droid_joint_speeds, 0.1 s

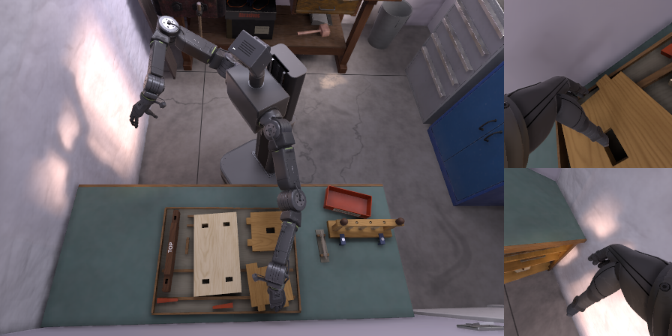R joints 126 47 -115 113 -101 67 -112, 533 -168 250, 0 0 -100, 100 0 0, 81, tips 13 -10 103, 18 89 104, 3 90 105, -11 90 102, -24 88 86. L joints 37 65 -7 44 38 -72 30, 431 745 58, -6 -13 -99, -39 -91 14, 81, tips 13 8 104, 18 -86 105, 3 -87 105, -10 -88 102, -24 -86 87. Torso joints 642. Base. Camera 550 677 1306, -26 -34 -90, -84 53 5

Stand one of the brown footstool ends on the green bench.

[0.00, 0.00, 0.00, 0.00, 0.00, 0.00, 0.00, 0.00, 0.000, 0.000, 0.000, 0.000, 0.000, 0.000, 0.000, 0.000, 0.000, 0.000, 0.000, 0.000, 0.000, 0.000, 0.000, -0.06, -0.05, 0.01, -0.11, 0.00, 0.14, -0.02, 0.00, 0.000, 0.000, 0.000, 0.000, 0.000, 0.000, 0.000, 0.000, 0.000, 0.000, 0.000, 0.000, 0.000, 0.000, 0.000, 0.000, 0.000, 0.000, 0.00]
